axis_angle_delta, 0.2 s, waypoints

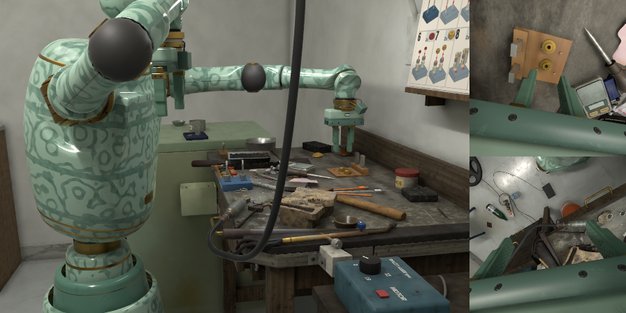R 295 -187 269, 0 0 -100, 0 100 0, 110. L 677 327 81, -2 0 -100, -95 -31 2, 33. Base. Camera 598 -1123 376, -17 96 -22, 98 17 -2

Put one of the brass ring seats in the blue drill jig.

right position: 0.0 0.0 0.0; rotation: 0.77 0.63 -0.05 0.1
left position: 0.3 0.1 -1.7; rotation: 0.62 -0.76 -0.18 0.7
base: 0.0 0.0 0.0
